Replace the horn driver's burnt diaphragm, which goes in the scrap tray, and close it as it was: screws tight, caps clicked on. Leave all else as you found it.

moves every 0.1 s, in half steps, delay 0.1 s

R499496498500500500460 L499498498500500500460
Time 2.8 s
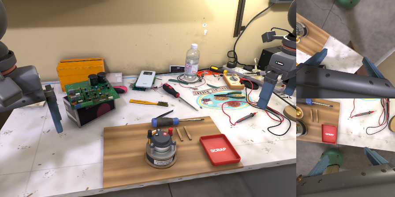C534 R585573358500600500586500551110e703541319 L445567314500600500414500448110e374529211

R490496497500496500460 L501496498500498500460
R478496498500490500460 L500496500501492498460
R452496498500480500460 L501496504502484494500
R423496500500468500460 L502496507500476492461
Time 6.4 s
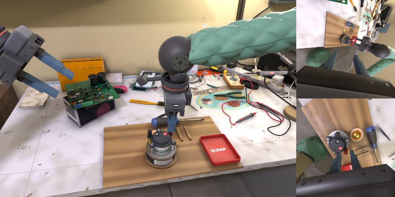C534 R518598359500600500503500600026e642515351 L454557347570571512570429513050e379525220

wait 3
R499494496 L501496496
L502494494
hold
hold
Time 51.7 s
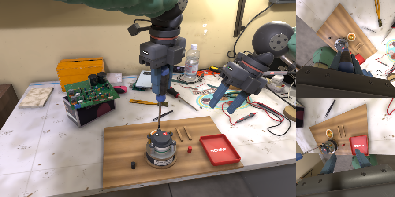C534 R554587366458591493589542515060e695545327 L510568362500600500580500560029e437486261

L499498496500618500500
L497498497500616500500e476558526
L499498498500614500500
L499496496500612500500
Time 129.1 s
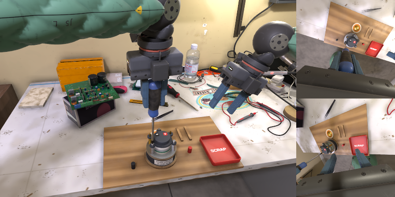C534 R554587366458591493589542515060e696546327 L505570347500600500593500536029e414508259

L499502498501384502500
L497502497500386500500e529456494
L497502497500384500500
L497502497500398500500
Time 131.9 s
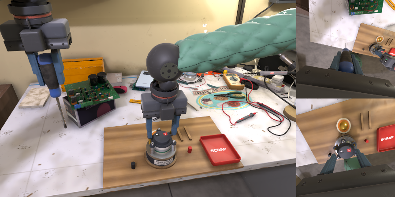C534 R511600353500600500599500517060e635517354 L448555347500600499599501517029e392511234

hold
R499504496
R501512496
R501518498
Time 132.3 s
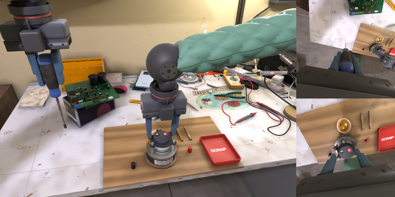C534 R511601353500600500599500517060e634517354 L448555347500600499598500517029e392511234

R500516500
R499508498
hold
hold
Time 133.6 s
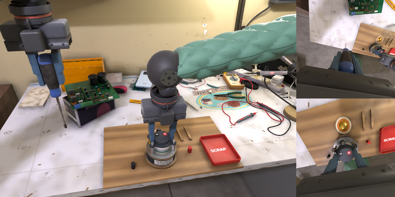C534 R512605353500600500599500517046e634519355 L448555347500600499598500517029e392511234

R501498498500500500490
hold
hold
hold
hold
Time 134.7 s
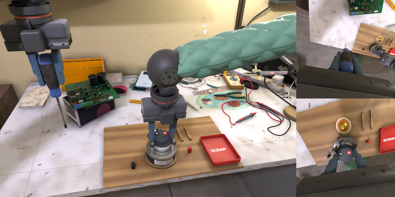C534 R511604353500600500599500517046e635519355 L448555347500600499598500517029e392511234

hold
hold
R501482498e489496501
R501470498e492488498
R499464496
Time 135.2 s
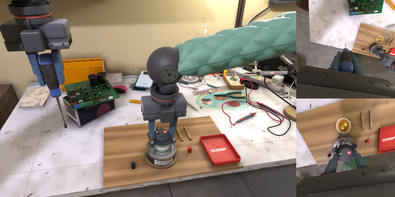C534 R512601354500600500599500517046e635518354 L448555347500600499598500517029e392511234

R497468497
R487478502
R472490508
R447498516
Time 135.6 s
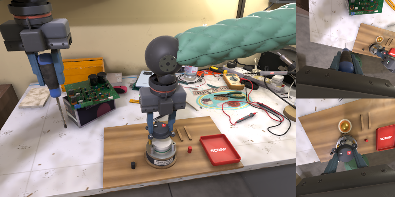C534 R510596354500600500599500517046e634515353 L448555347500600499598501517029e392511234

R424498523
R415500527e403500517
R415502527e404504515
R434518520e421514514
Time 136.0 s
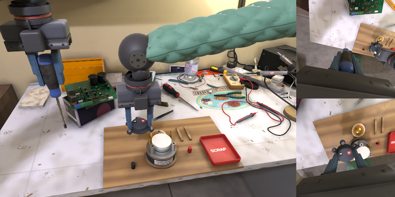C534 R493597360500600499599500517046e619514356 L448555347500600499598500517029e392511234

R454540514
R479564508
R493582502
R501576498e476542516
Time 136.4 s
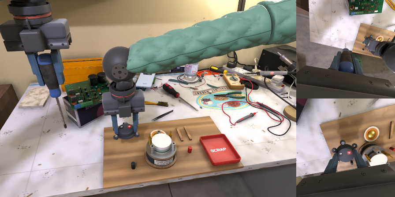C534 R485608363500600500599500517046e608518358 L448555347500600500598500517029e392511234

R501560496e478532512
R501538496e481526509
R501524496500500500514
R501510498
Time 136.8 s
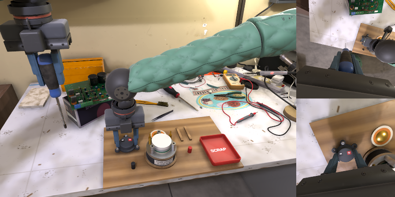C534 R485620362500600500599500517046e605524361 L448555347500600499598500517029e392511234

hold
hold
hold
hold
R501482498
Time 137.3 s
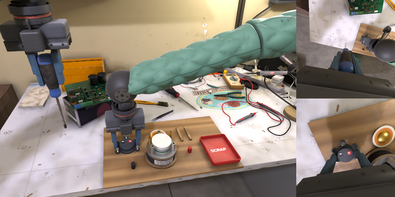C534 R485621362500600500599500517060e605525361 L448555347500600499598500517029e392511234

R501464498
R501438498
R503416497500500500508e501472490
R512414493e512468489
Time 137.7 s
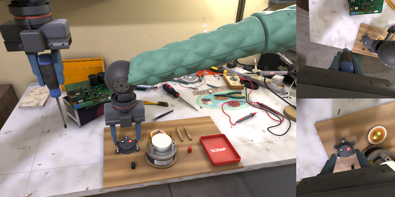C534 R485612362500600500599500517060e606522360 L448555347500600499598500517029e392511234

R529430488e526478491
R556460479e548492493
R579488471e567504493
R591498469
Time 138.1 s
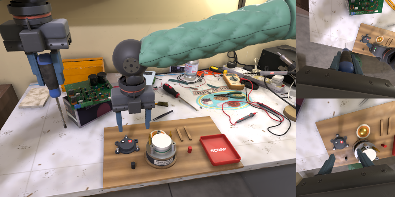C534 R494600359500600500599500517068e615515357 L448555347500600500598500517029e392511234

R587500467
R564500475
R541500483
R517498491
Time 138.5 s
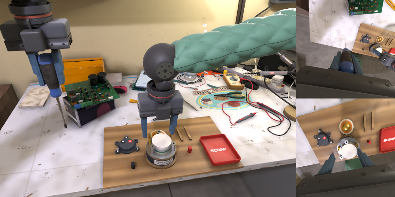C534 R510601354499600500599501517068e633517354 L448555347500600500598501517029e392511234

hold
hold
hold
hold
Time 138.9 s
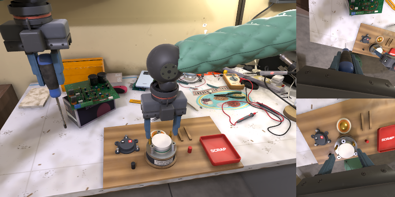C534 R511601354500600500599500517068e635517354 L448555347500600499598500517029e392511234

R501504498
R501510498
R501518498e483510508
R499526498e483508508
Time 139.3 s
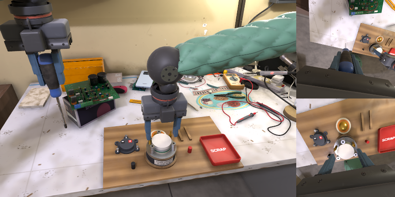C534 R512604354500600499599500517068e635518354 L448555347500600499598500517029e392511234

R499528498e483514509
R501528498
R501520498
R501514498
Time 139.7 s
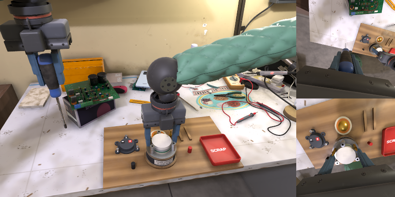C534 R512609354500600499599500517068e634520355 L448555347500600499598500517029e392511234

R499506498
hold
hold
R501496498502500501491
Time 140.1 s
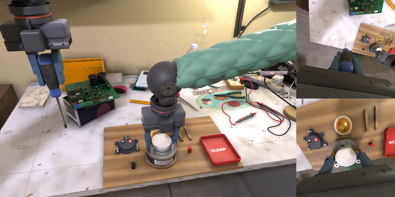C534 R511611354500600499599500517068e633521356 L448555347500600499598500517029e392511234

hold
hold
R499496498500500500491
hold
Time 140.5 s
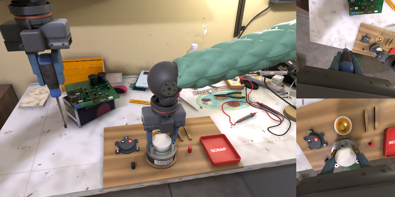C534 R512611354500600500599500517057e633521356 L448555347500600499598500517029e392511234

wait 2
R501496498501500498491
hold
R499496498500500500500
hold
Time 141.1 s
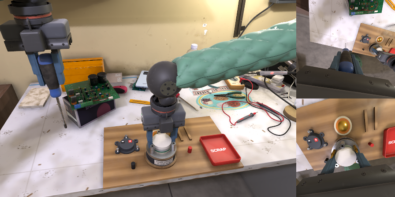C534 R512611354500600500599500517057e633521356 L448555347500600499598500517029e392511234

hold
R501484498
R501468498
R499452498
R499444496e495482494
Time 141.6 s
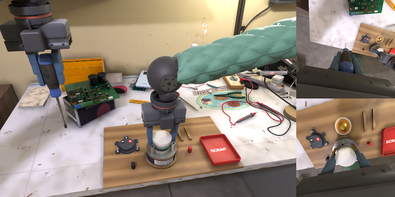C534 R512607354500600500599500517057e634520355 L448555347500600499598500517029e392511234

R504458499
R511478505
R530490519
R551494532
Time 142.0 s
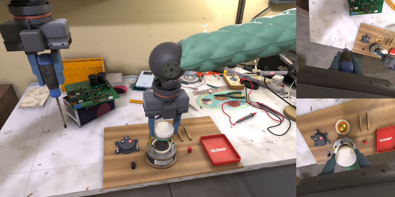C534 R513600355500600500599500517057e636517353 L448555347500600500598500517029e392511234

R572496544e560524489
R583498552e565524484
R588498555e570530481
R588502555e564534481
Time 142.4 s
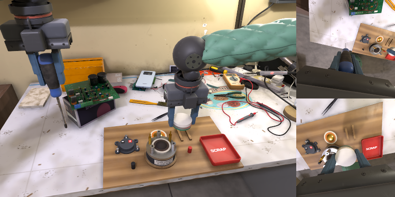C534 R530600366499600500599501517057e651521350 L448555347500600500598501517029e392511234

R582514554e555534483
R578532552e546538486
R568552545e536542492
R560570537e524540497
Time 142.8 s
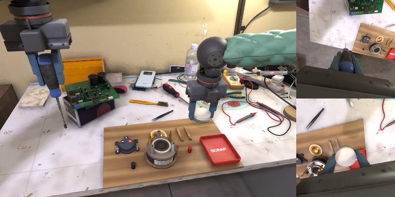C534 R547605378500600500599500517057e666529345 L448555347500600499598500517029e392511234

R539568524e513544504
R521556513e505552510
R512542503e497542512
R502524499500500500511
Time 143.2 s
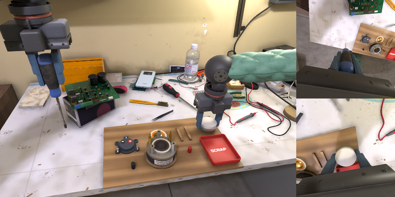C534 R555620384500600500599500517057e673539344 L448555347500600499598500517029e392511234

R499510498
hold
hold
hold
hold
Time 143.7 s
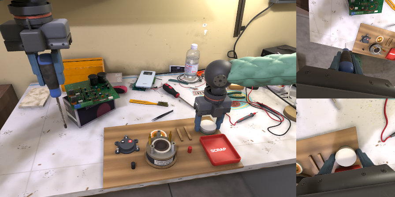C534 R555623384500600500599500517068e673541344 L448555347500600499598500517029e392511234

R499484498
R499466498
R499440496
R494420492e492474500
R478414483e477466506
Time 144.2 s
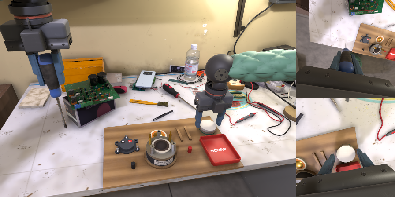C534 R555616384500600500599500517068e674540344 L448555347500600499598500517029e392511234

R460424473e464466514
R439448459e447468524
R424472448e430470531
R417488442e423472534
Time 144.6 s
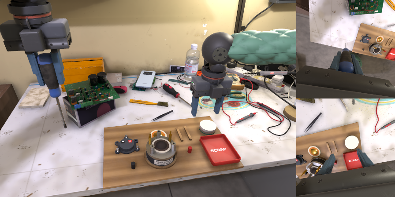C534 R547601378500600500599500517068e668532345 L448555347500600500598500517029e392511234

R414494439e419474534
R414498439e415478533
R414500439e411480532
R421502443e415484527
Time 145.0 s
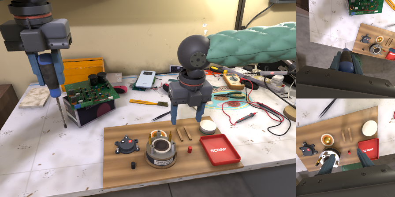C534 R528600365500600500599500517068e652525351 L448555347500600499598500517029e392511234

R428504447e420488524
R448502464
R468498476
R485498487
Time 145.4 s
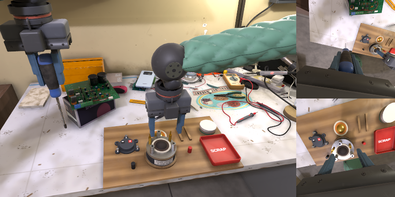C534 R513601354500600500599500517068e636521355 L448555347500600499598500517029e392511235

hold
hold
hold
hold
R499502498
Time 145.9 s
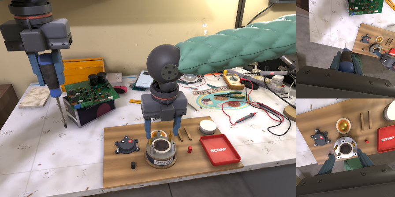C534 R512601354500600500599500517068e636521355 L448555347500600499598501517029e392511234

R501512498
R501522498
R501530498
R499534498
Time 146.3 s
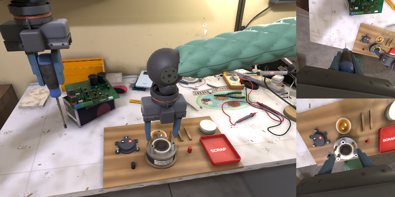C534 R512604354500600500599500517068e635523356 L448555347500600499598500517029e392511234

R499532498e483514509
R501524498
R501514498
R501506498
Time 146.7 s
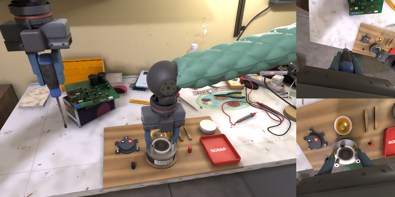C534 R512611354500600499599500517068e634525357 L448555347500600499598500517029e392511234

hold
hold
R499496498500500500494
hold
hold
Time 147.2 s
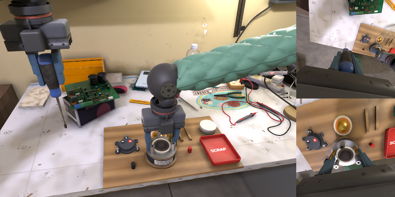C534 R512612354500600499599500517068e634526357 L448555347500600499598500517029e392511234

R499498496502500501494
R499498496502500501494
R501496498500500500494
hold
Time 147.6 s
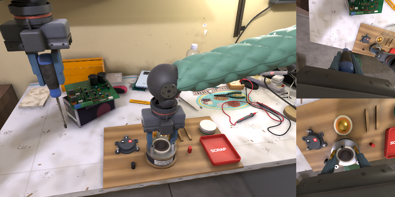C534 R512613354500600500599500517057e634526357 L448555347500600499598500517029e392511234

hold
R499498498500500500494
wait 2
R499482498
R501466498
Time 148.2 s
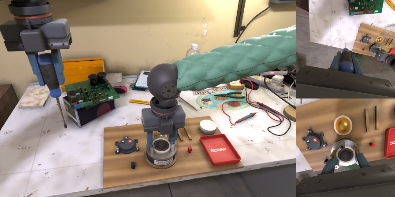C534 R512613354500600500599500517056e634526357 L448555347500600499598500517029e392511234

R501448498
R499438496e493478494
R501450496501498498500
R507472498501494498500
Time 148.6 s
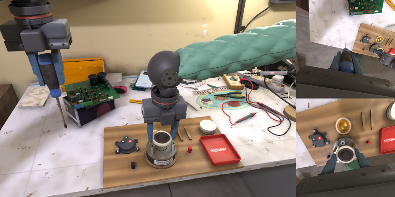C534 R512603354500600500599501517056e636522356 L448555347500600499598500517029e392511234

R523488501500482500500
R541494502500468500500
R558498503500456500500
R566496503500448500500e560526487
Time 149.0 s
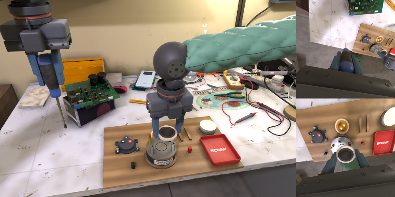C534 R517600354500600500595500530056e641523354 L448555347500600499598500517029e392511235

R570498504500446500500e561526483
R572500503501444498500e561532483
R570516502501444498500e561536483
R570536504500444500500e558542482
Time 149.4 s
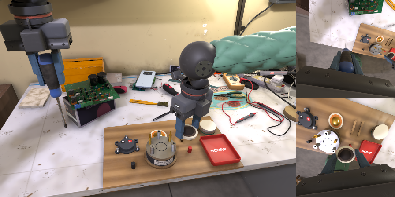C534 R532600356500600500575500566056e657529350 L448555347500600500598500517029e392511234

R570556504500446500500e556548481
R568564503501446498500
R566550503501448498500
R560526503500452500500
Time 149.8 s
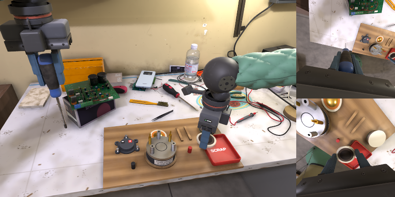C534 R547612357500600500542500591056e672539344 L448555347500600499598500517029e392511234

R546508501500464500500
R530500498500478500500
R513496498501488498500
hold
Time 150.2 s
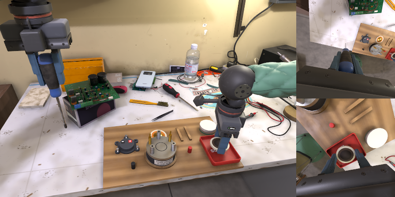C534 R558616358500600500515500599056e681545339 L448555347500600500598501517029e392511234

hold
hold
hold
R501502498
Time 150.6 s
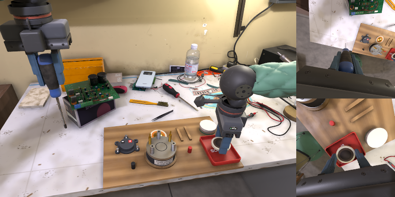C534 R558616358501600500513500599056e682545339 L448555347500600499598500517029e392511234

R499508498
R498518499e489502509
R498522499e489500509
R499518498
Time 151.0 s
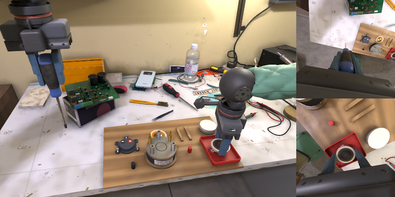C534 R558618358500600500513500599056e681545339 L448555347500600499598500517029e392511234

R499512498502500501510
R501504498501500502509
hold
R501498498500500500500
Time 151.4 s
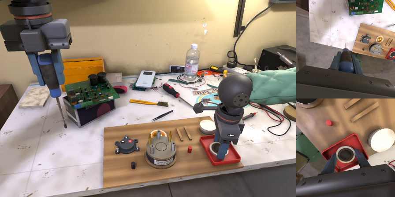C534 R558622358500600500513500599064e681546339 L448555347500600499598500517029e392511234

R499496498
hold
R499496498
hold
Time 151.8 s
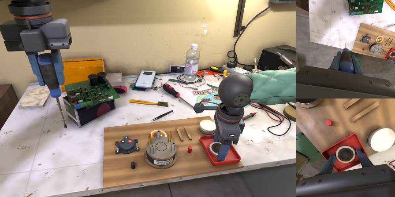C534 R558622358500600500513500599065e681546339 L448555347500600499598500517029e392511234

hold
R501484498
R499466498
R496442499500502500500
R492422500500506500505e489472503
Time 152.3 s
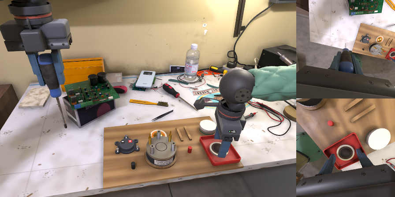C534 R558617358500600500513500599065e682545339 L448555347500600499598500517029e392511234

R475418505500518500500
R459428511501532498500
R443454516501542498500
R433476522500550500500e426462538
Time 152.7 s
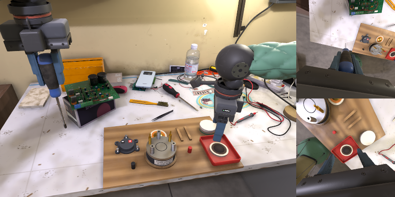C534 R551601360500600500530500595070e677538341 L448555347500600500598500517029e392511234

R431492521500554500500
R431494521500554500500
R429496521500554500500
R431496521502552501500e421482533
